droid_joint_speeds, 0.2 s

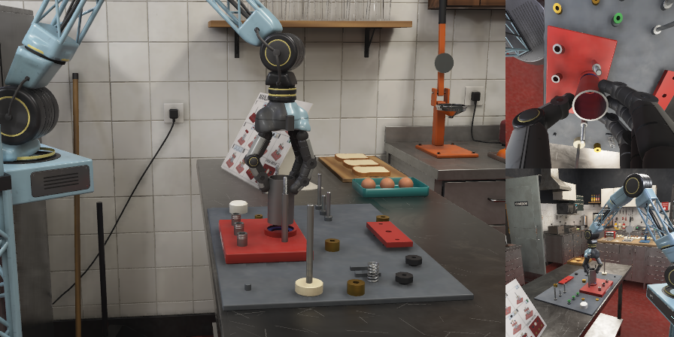R joints 44 25 -10 109 6 46 -31, 438 -479 153, 0 0 -100, 90 -43 0, 51, tips 0 -37 176, 30 23 179, 0 37 178, -30 21 178. Torso joints 528. Base. Camera -505 -1506 465, 63 75 -20, 77 -64 0

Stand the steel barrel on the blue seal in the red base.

[0.01, 0.03, 0.00, 0.01, 0.01, -0.03, -0.01, 0.76, 0.000, 0.000, 0.000, 0.000, 0.000, 0.000, 0.000, 0.000, 0.000, 0.000, 0.000, 0.000, 0.000, 0.000, 0.000, 0.00]
